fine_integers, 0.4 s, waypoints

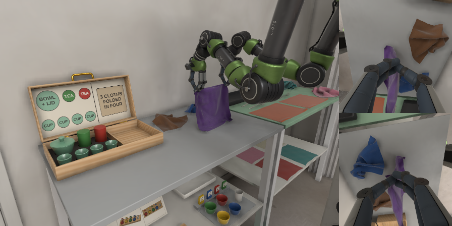R 535 -105 1062, 0 0 -100, -100 3 0, 0, tips 0 -8 144, 12 2 145, -12 4 146. L 533 121 1063, 0 0 -100, 100 7 0, 0, tips 0 5 144, 12 1 145, -12 -4 146. Base. Camera -204 841 1290, 76 -57 -32, -60 -80 -1
53495,-10463,106244,21836,-22562,-48,0,0,-823,14411,1152,206,14543,-1152,422,14649,53289,12095,106320,21443,22896,26,0,0,499,14399,1151,100,14527,-1152,-399,14642,0,0,0

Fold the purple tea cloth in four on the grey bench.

56683,-10423,112467,21608,-22769,-59,0,0,1241,13242,1151,-1268,13690,-1152,-1398,13725,56504,12232,112423,21188,23140,12,0,0,-1540,13170,1151,1621,13620,-1151,1286,13768,-3,-14,-2
